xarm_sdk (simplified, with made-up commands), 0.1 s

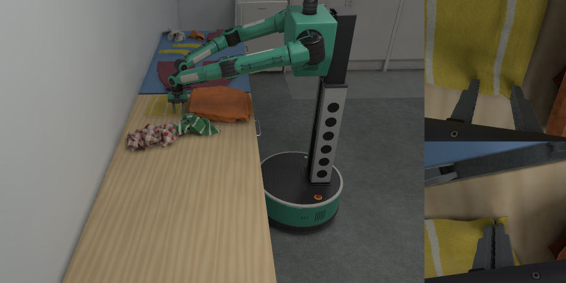R 752 -165 794, 0 2 -100, -100 1 0, 2. L 761 41 804, 1 -1 -100, -100 0 -1, 40. Base. Camera 492 1949 1896, 3 -82 -57, -100 -2 -3
right.set_servo_cartesian([751.8, -165.1, 793.7, 179.8, 1.1, -90.5])
right.set_gripper_position(17)
left.set_servo_cartesian([761.2, 41.0, 804.5, -179.4, -0.4, -89.8])
left.set_gripper_position(309)
base.move(0.0, 0.0, 0.0)

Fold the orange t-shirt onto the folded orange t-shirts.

right.set_servo_cartesian([751.3, -165.6, 789.5, 179.7, 1.0, -90.5])
right.set_gripper_position(0)
left.set_servo_cartesian([761.1, 41.0, 799.0, -179.5, -0.4, -89.8])
